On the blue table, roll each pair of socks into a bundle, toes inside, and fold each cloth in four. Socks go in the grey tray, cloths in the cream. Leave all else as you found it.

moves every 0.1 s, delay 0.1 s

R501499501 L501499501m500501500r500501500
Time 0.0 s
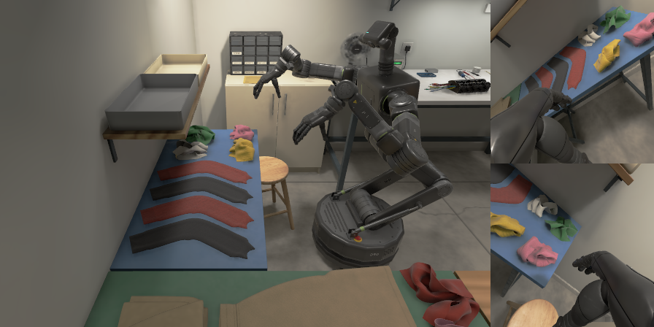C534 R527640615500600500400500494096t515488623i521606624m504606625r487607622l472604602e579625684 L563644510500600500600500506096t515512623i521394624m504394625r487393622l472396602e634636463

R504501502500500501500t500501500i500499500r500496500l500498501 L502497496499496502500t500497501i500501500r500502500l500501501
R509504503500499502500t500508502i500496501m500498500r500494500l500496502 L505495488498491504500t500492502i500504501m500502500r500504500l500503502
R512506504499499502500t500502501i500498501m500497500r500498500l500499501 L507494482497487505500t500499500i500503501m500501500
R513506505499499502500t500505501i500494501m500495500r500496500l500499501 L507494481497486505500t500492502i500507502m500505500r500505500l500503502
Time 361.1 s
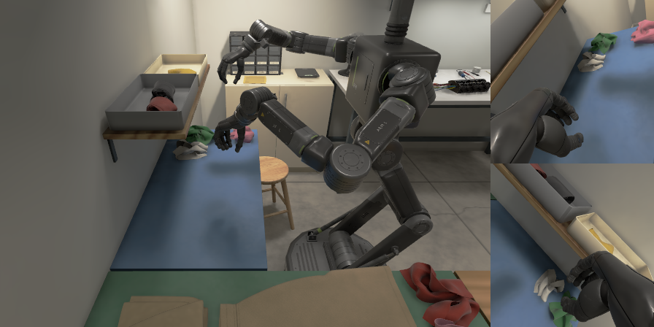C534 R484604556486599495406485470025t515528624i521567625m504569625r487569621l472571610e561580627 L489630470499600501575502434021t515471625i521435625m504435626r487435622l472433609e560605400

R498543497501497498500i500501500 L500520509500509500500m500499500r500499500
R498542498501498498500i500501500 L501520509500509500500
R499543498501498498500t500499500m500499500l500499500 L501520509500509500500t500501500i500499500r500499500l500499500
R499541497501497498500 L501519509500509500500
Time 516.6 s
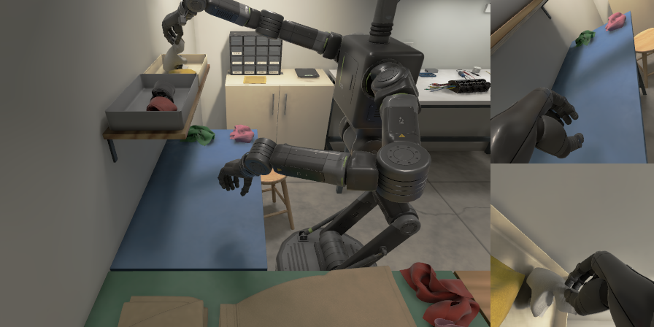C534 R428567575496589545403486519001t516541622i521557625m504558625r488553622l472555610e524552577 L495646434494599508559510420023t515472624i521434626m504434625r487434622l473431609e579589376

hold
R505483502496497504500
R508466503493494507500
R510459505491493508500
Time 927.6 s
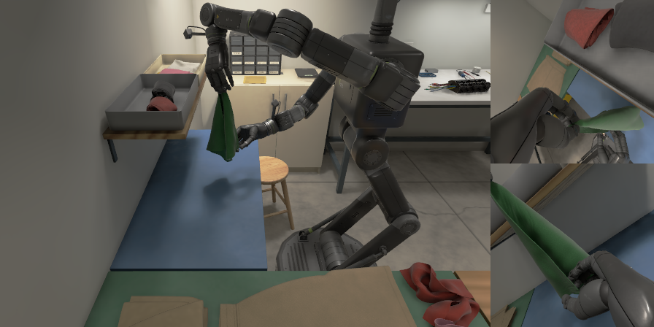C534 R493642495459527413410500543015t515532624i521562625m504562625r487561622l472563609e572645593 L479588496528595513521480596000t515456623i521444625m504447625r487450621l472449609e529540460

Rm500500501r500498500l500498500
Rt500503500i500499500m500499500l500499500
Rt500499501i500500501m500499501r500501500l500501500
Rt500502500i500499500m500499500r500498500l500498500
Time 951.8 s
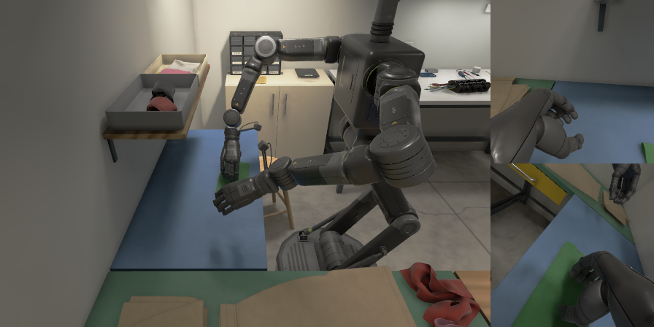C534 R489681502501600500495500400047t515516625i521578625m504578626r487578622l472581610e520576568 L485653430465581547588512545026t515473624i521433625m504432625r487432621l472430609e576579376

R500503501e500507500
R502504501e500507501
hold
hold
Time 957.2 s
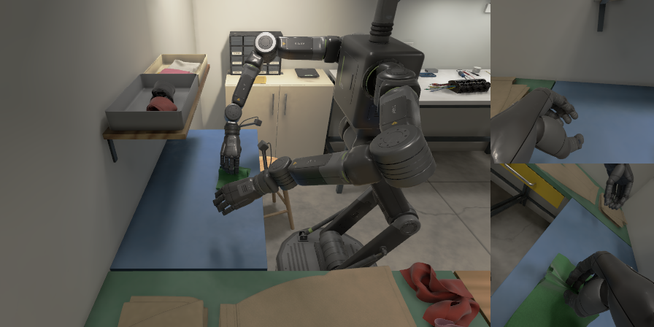C534 R490674502501600500495500400006t516539622i520560625m504560624r487558622l472559610e520573572 L485653430465581547588512545026t515473624i521433625m504432625r487432621l472430609e576580375

R502484502497501501500l500499500e502496514
R501484501497500500500t501508498r500499500e502497512
R501484501497500500500i500493499
R501485501497500500500i500493498
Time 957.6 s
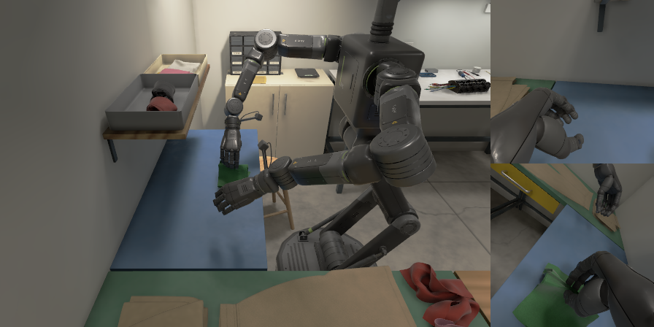C534 R490668502500600495494495400006t516539623i520560625m504560625r487557621l472558610e521571578 L485653430465581547588512545026t515473624i521433625m504432625r487432621l472430609e576579376

R501484501497500500500t501509497i500492498m501497499r501498500l500499500
R501485502497501500500m501496499
R502485501l500499500
R501485501498500500500r500498500
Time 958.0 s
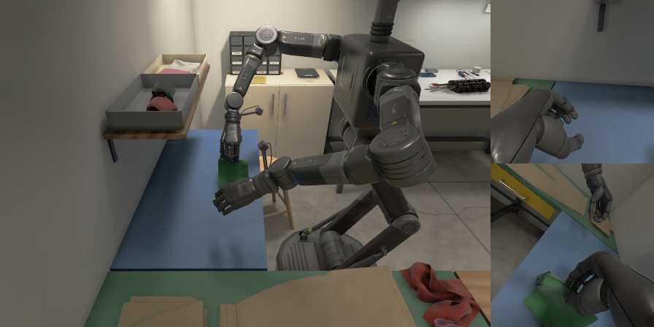C534 R490661502500600491494491401005t516539623i521560625m504559625r488556622l472557609e522568581 L485653430465581547588512545026t515473624i521433625m504432625r487432621l472430609e576579375

R501485501497500500500t501510497i500492498l500499500
R501485502496503501500
R501484504494506501500m500496498
R501484505493508501500t501511496i499491497r500498499l500499500
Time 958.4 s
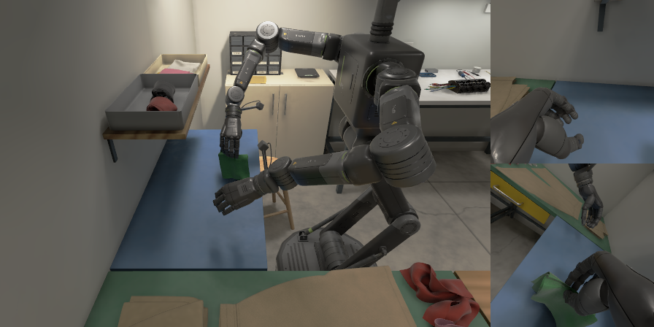C534 R490655502499599487491487401005t516539623i521560626m504559625r488555622l472556609e523565585 L485653430465581547588512545026t515473624i521433625m504432625r487432621l472430609e576579375

R501484505493508502500
R501484504493508502500
R501485504493508501500i500491497
R501485504493508501500r500499500
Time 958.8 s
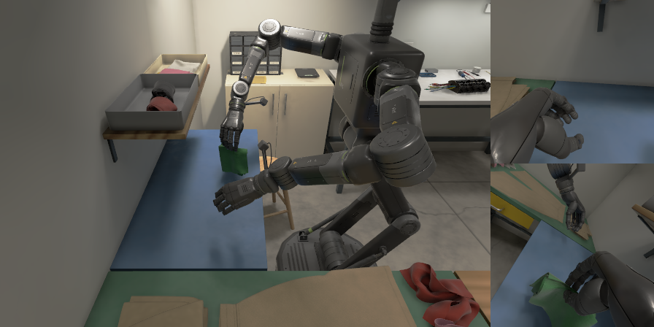C534 R490649503494597477479476405005t516539623i520559626m504559625r487554622l472555609e526564593 L485653430465581547588512545026t515473624i521433625m504432625r487432621l472430609e576579375

R501485505493508502500
R501485505493509502500
R501484504493509502500
R501485505495509501500
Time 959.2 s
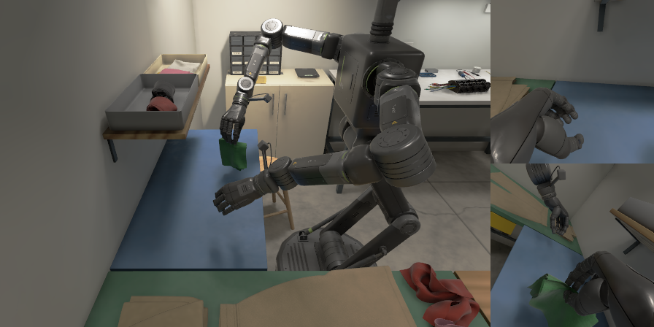C534 R489642504488594468468466412004t516539623i521559626m504559625r487554622l472555609e529565601 L485653430465581547588512545026t515473624i521433625m504432625r487432621l472430609e576579375

R501487506498510500500
R500486507499511500500
R501486507500511500500
R501487507500512500500
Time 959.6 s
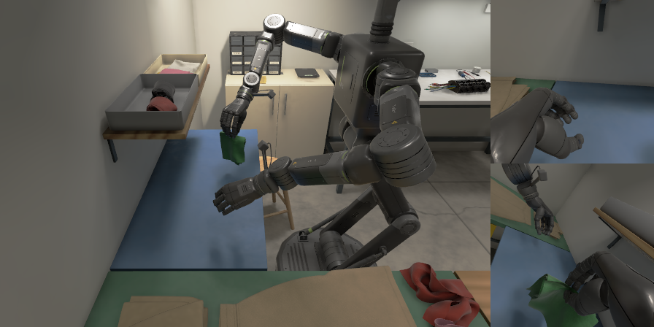C534 R489636507483593467455463419004t515539623i521559626m504559625r487554622l472555609e531561604 L485653430465581547588512545026t515473624i521433625m504432625r487432621l472430609e576579375

R500487507500512500500
R500487507500511500500
R500486507501511501500
R500486507500511500500
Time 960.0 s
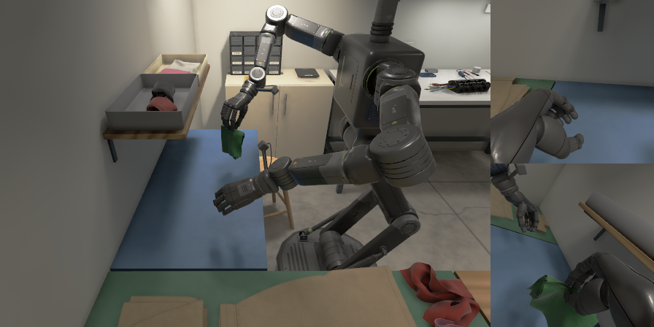C534 R488631509477593471442463428004t515539623i521559626m504559625r487554622l472555609e533553604 L485653430465581547588512545026t515473624i521433625m504432625r487432621l472430609e576579376

R500487507500512500500
R500487507500512500500e504489499
R500486507500511500500e504493502
R500487508500511499500e504495503
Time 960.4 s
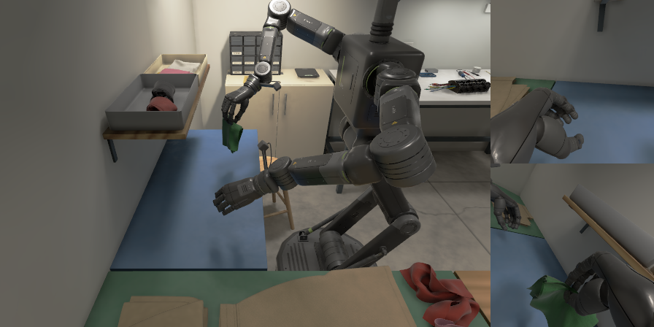C534 R488626512472593475430463439004t515539623i521559626m504559625r487554622l472555609e534546602 L485653430465581547588512545026t515473624i521433625m504432625r487432621l472430609e576580375

R499488508501512498500e503492501
R498489508502512497500e502493498
R499488507502511496500e502493499
R499489508502511496500e502495500
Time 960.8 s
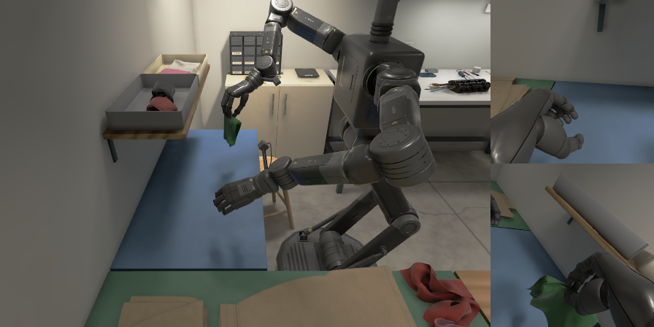C534 R487621516472594482419467452004t515539623i521559626m504559625r487554622l472555609e536544603 L485653430465581547588512545026t515473624i521433625m504432625r487432621l472430609e576580375

R498489509501512496500e502496500
R498489509501512496500e501496498
R499489509501512496500e502491495
R499489508502511496500
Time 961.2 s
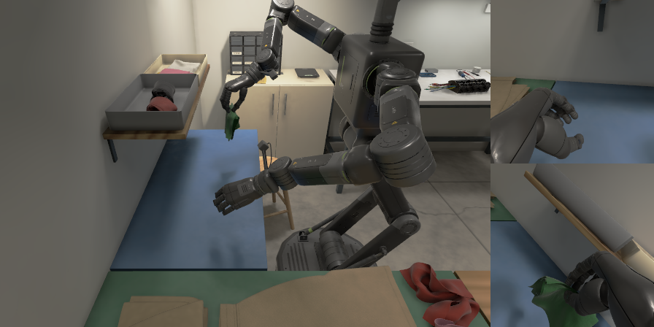C534 R486616519475596488410473466004t515539623i521559626m504559625r487554622l472555609e537542603 L485653430465581547588512545026t515473624i521433625m504432625r487432621l472430609e576579375

R498489508502511496500
R498488508501512497500m500496499
R499489508501512497500
R499489508502512496500
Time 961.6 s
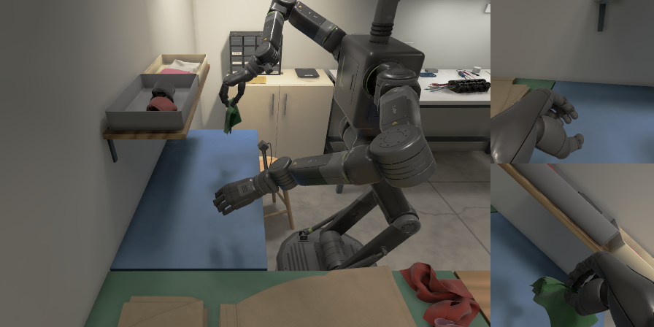C534 R485612522479598494404479482004t514539623i521559626m504559625r487554622l472555609e538536600 L485653430465581547588512545026t515473624i521433625m504432625r487432621l472430609e576580375

R498488509502512496500
R499491507501509497500
hold
hold
